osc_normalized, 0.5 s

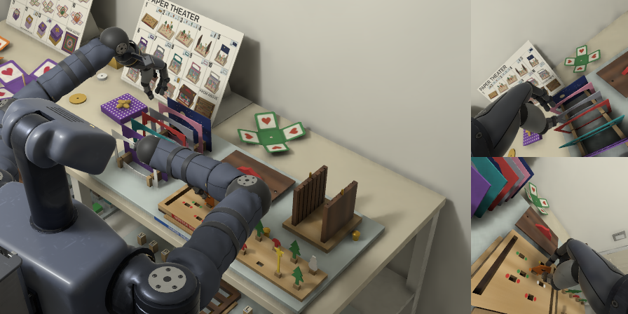R 564 67 889, 6 -30 -95, 97 -21 13, 4, tips 15 34 124, 16 60 126, 7 45 67, -10 41 60, -22 40 54. L 701 341 1011, 0 0 -100, -99 12 0, 16, tips 15 -31 124, 23 -63 125, 6 -62 125, -10 -40 66, -21 -39 59. Base. Camera -488 -757 2066, 64 45 -62, 57 -82 -1

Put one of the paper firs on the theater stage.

[-0.019, -0.152, 0.307, 0.077, 0.002, 0.001, 0.90, 0.000, 0.000, 0.000, 0.000, 0.000, 0.000, 0.000, 0.001, 0.003, 0.001, 0.007, 0.024, -0.003, 0.007, 0.027, 0.000, 0.000, 0.000, 0.000, 0.000, 0.000, 0.67, 0.000, 0.000, 0.000, 0.000, 0.000, 0.000, 0.000, 0.000, 0.000, 0.000, 0.000, 0.000, 0.000, 0.000, 0.000, 0.000, 0.000, 0.000]
